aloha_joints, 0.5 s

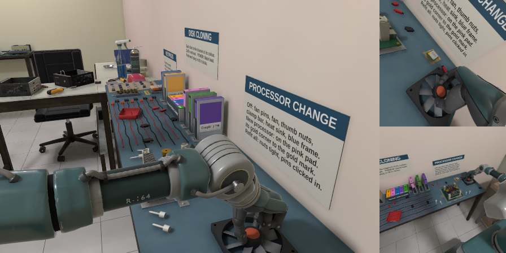R joints 65 64 -66 68 90 -52 -18, 635 -426 30, 0 0 -100, 96 29 0, 34, tips 15 22 124, 24 71 125, 6 72 125, -10 42 56, -22 42 51. Torso joints 607. Base. Camera 371 -773 429, 34 86 -38, 93 -37 -1
[1.138, 1.109, -1.145, 1.192, 1.566, -0.904, -0.315, 0.35, 0.015, 0.022, 0.124, 0.024, 0.071, 0.125, 0.006, 0.072, 0.125, -0.010, 0.042, 0.056, -0.022, 0.042, 0.051, 0.607, 0.000, 0.000, 0.000]

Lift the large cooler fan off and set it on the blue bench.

[1.137, 1.108, -1.145, 1.188, 1.566, -0.905, -0.318, 0.51, 0.015, 0.013, 0.124, 0.024, 0.081, 0.125, 0.006, 0.080, 0.125, -0.010, 0.041, 0.058, -0.021, 0.041, 0.052, 0.607, 0.000, 0.000, 0.000]
